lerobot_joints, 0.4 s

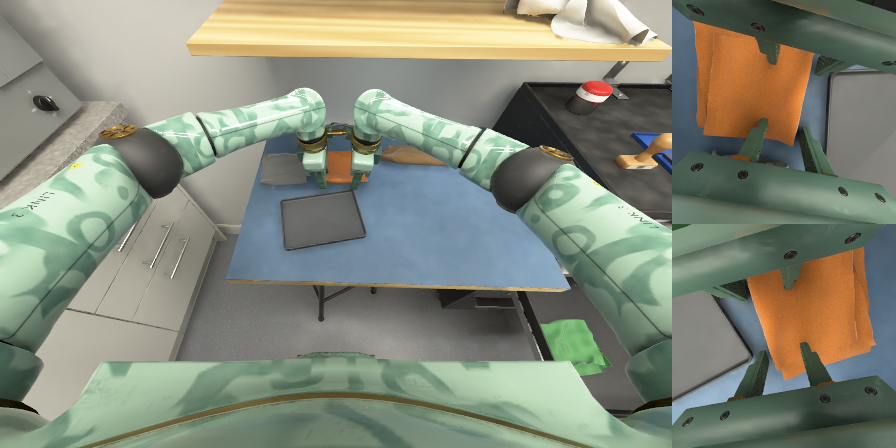R joints 81 12 -79 63 99 -96 -8, 602 -54 836, 9 10 -99, 99 -7 9, 44. L joints 87 9 -90 59 107 -87 -19, 605 34 836, 7 -13 -99, -99 7 -8, 44. Torso joints 282. Base. Head 0 58. Camera 158 0 1302, 53 0 -85, 0 -100 0
{"right_j1.pos": 80.7, "right_j2.pos": 11.7, "right_j3.pos": -78.8, "right_j4.pos": 63.0, "right_j5.pos": 98.7, "right_j6.pos": -95.8, "right_j7.pos": -7.5, "right_grip.pos": 40, "left_j1.pos": 86.7, "left_j2.pos": 9.0, "left_j3.pos": -90.2, "left_j4.pos": 58.5, "left_j5.pos": 106.9, "left_j6.pos": -86.6, "left_j7.pos": -19.0, "left_grip.pos": 40, "t1.pos": 281.8, "forward.pos": 0.0, "left.pos": 0.0, "turn_left.pos": 0.0, "pan.pos": -0.1, "tilt.pos": 58.0}

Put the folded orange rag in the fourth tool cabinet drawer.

{"right_j1.pos": 80.4, "right_j2.pos": 11.4, "right_j3.pos": -78.8, "right_j4.pos": 62.4, "right_j5.pos": 98.4, "right_j6.pos": -95.4, "right_j7.pos": -8.1, "right_grip.pos": 40, "left_j1.pos": 86.4, "left_j2.pos": 8.9, "left_j3.pos": -90.2, "left_j4.pos": 58.3, "left_j5.pos": 106.7, "left_j6.pos": -86.4, "left_j7.pos": -19.2, "left_grip.pos": 40, "t1.pos": 281.5, "forward.pos": 0.0, "left.pos": 0.0, "turn_left.pos": 0.0, "pan.pos": -0.1, "tilt.pos": 58.0}
